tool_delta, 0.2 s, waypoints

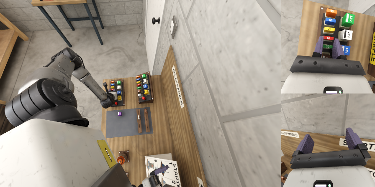R 117 515 -165, 83 -38 42, 38 -16 -91, 94. L -231 844 344, -6 70 71, 100 0 9, 28. Base. Head 56 69. Camera 907, 0 93 36, 100 0 0

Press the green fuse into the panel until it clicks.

R500501500 L495500505500499500494 B500500500 E499500
